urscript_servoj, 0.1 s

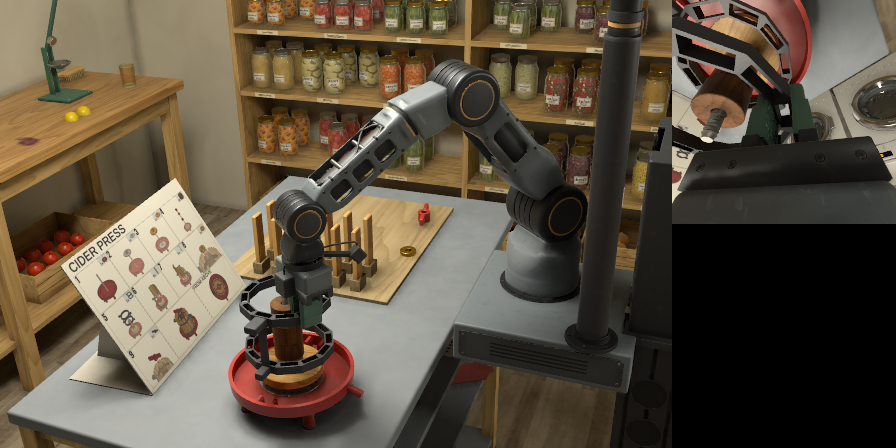R joints -49 31 92 0 57 -10, 387 370 216, 0 0 -100, -85 52 0, 17. Torso joints 591. Base. Camera -177 1420 971, 39 -81 -44, -91 -41 -5
servoj([-0.8471, 0.5352, 1.6090, 0.0007, 0.9931, -0.1770])
rq_move(208)
set_torso([0.591])
set_base([0.000, 0.000, 0.0000])

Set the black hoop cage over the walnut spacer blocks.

servoj([-0.8550, 0.5400, 1.6216, -0.0205, 0.9699, -0.1704])
rq_move(255)
set_base([0.000, 0.000, 0.0003])
